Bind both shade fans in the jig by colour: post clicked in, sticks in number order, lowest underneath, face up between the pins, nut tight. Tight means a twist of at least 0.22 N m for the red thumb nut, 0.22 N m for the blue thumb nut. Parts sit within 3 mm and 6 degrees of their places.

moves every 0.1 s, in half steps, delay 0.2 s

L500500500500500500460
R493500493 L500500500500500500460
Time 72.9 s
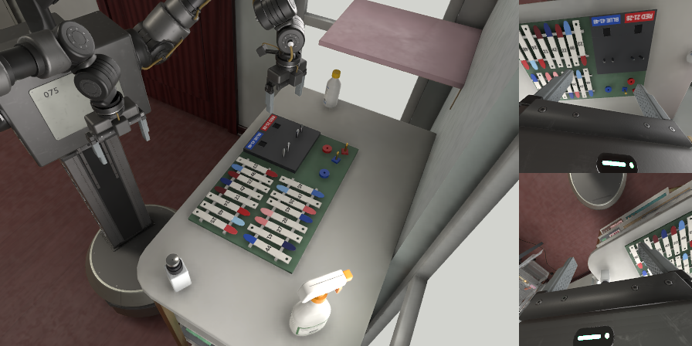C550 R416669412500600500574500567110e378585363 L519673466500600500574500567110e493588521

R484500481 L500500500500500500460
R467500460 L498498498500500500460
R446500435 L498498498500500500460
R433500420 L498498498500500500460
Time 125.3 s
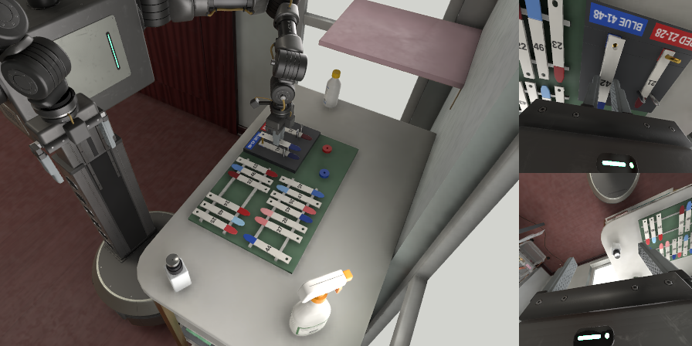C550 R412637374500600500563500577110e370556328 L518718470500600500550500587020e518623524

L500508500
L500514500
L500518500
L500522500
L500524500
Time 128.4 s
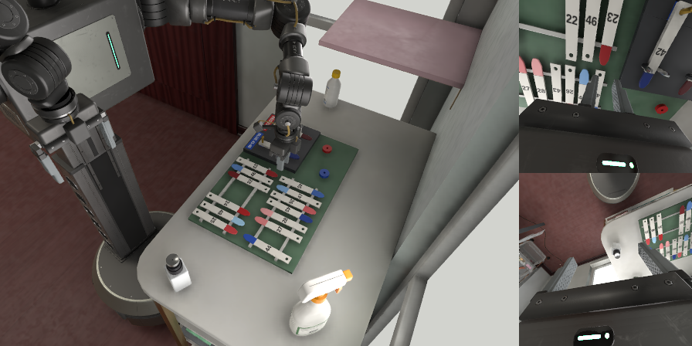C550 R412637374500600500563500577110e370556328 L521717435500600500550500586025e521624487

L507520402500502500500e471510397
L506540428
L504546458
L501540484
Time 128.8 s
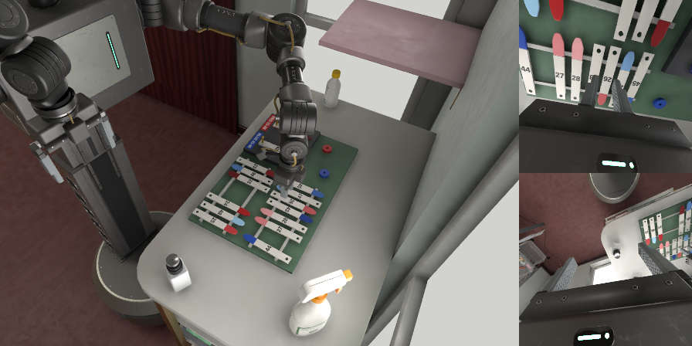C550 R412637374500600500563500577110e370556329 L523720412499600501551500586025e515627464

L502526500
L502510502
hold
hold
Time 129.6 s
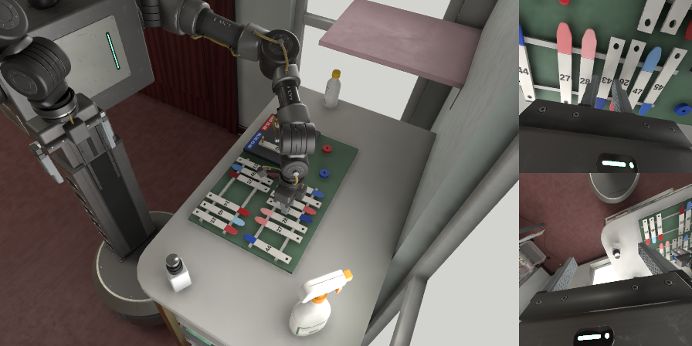C550 R412637374500600500563500577110e370556328 L523728408500600500551500586025e513631461

L500512502
L500508500
hold
hold
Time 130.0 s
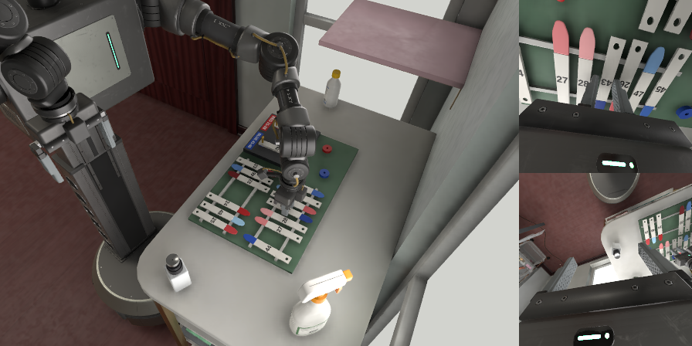C550 R412637374500600500563500577110e370556328 L523730408500600500551500586025e512633461

hold
hold
hold
L496496500
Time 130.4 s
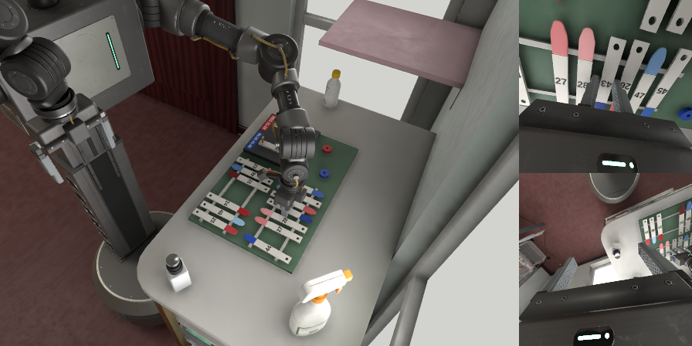C550 R413637374500600500563500577110e370556328 L524731408500600501551500586025e512633461

L498496500
L500498500
hold
hold
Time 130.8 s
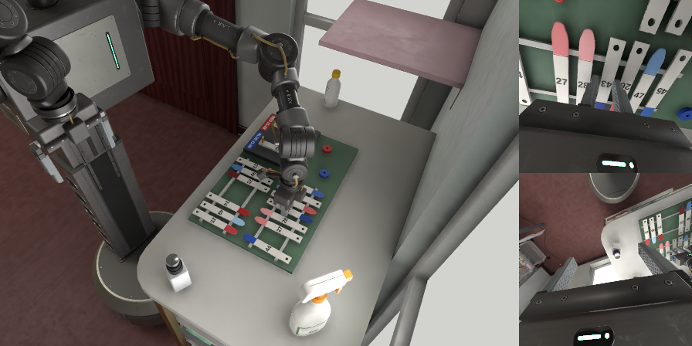C550 R412637374500600500563500577110e370556328 L523730409500600500551500586025e512633461

hold
L498498500500500500495
hold
L500500500500500500495
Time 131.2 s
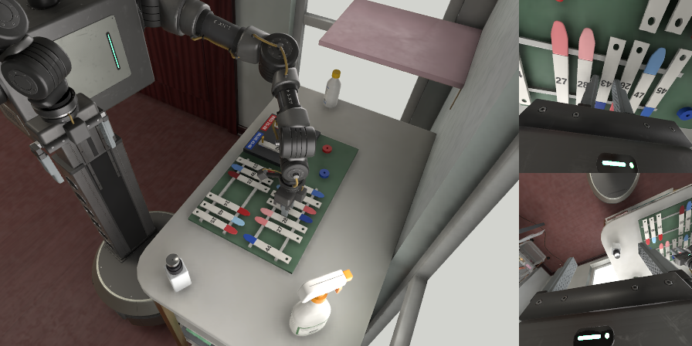C550 R412637374500600500563500577110e370556328 L523731409500600500551500586025e512633461

L502500502500500500495
hold
L500500500500500500495
L498494500
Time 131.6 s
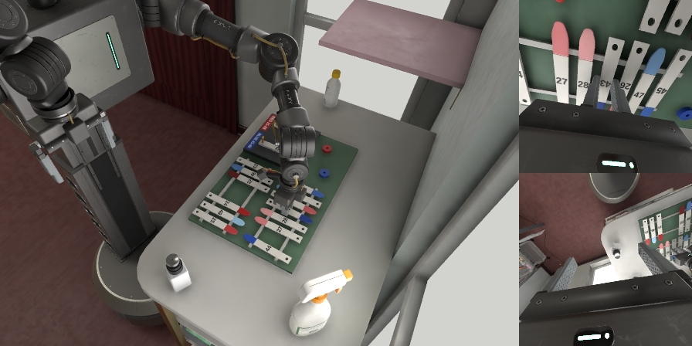C550 R412637374500600500563500577110e370556328 L523730409500600500551500586020e512633461

L498482500
L500464508
L499444522
L496438548e527454561
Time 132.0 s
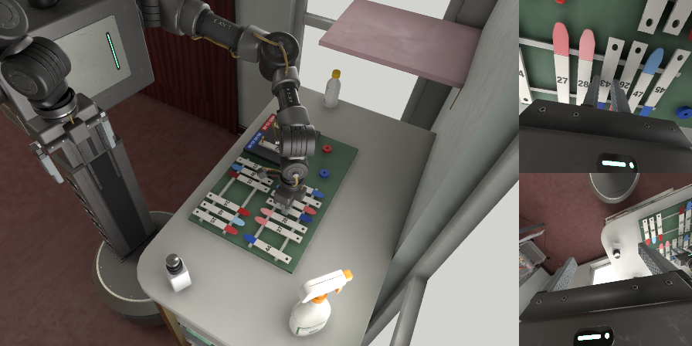C550 R412637374500600500563500577110e370556328 L523728409500600500551500586020e513631462

L492450577e530460583
L491470603e529476603
L490488619e524490617
L490498627500498500500e516494623
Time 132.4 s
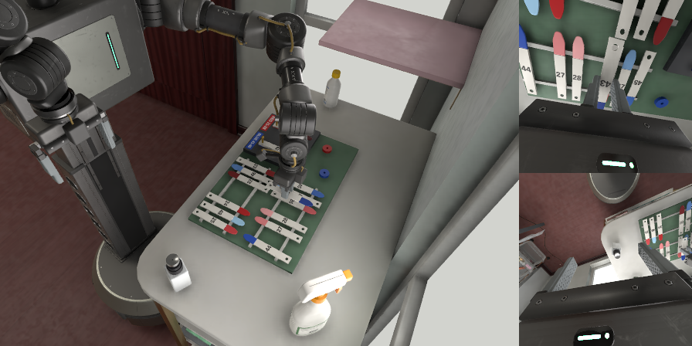C550 R412637374500600500563500577110e370556328 L522717421500600500551500586020e519623479

L488500629
L488500627
L488502621
L489500605
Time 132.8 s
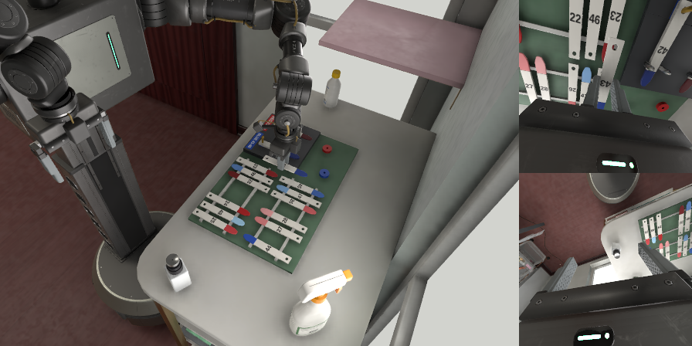C550 R412637374500600500563500577110e370556328 L520716448501600500550500586020e521622506

L492500580500498500500
L495504552
L497510524
L500512508
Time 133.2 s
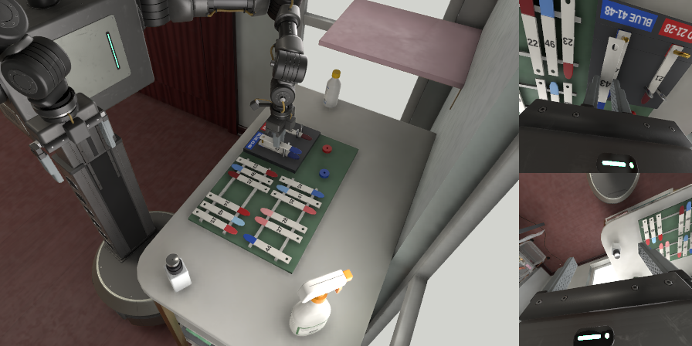C550 R412637375500600500563500577110e370556328 L518716468501600499550500587020e518622524

hold
hold
hold
hold
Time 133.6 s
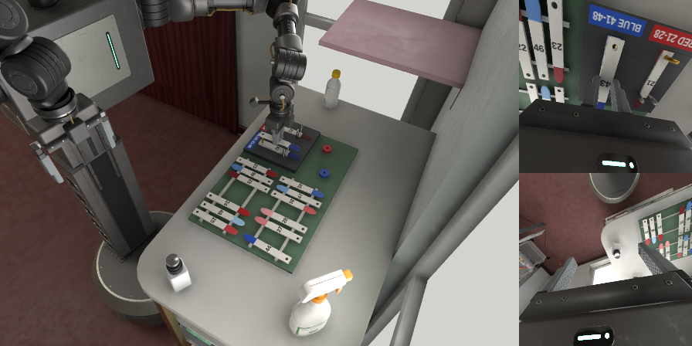C550 R412637374500600500563500577110e370556328 L517718470500600500550500587020e518623525

hold
L500500498
L500502496
hold
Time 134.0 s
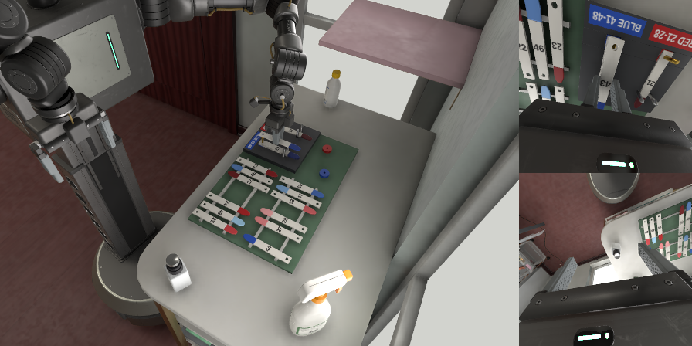C550 R412637374500600500563500577110e370556328 L517718470500600500550500587020e518623525

hold
hold
L500502502
L500508502
L500514500
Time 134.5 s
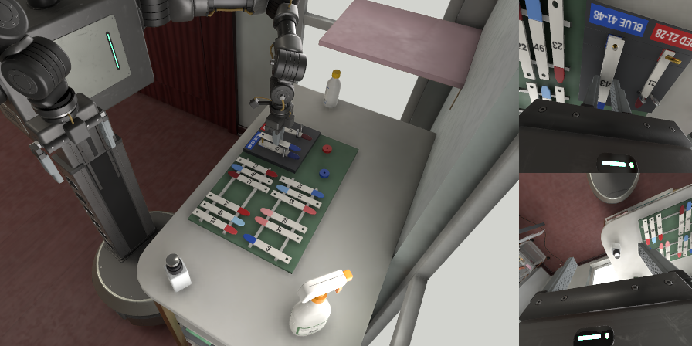C550 R412637374500600500563500577110e370556328 L517718470500600500550500587020e518623525

L500518500
L500520500
L500520500
L498520500e502504490
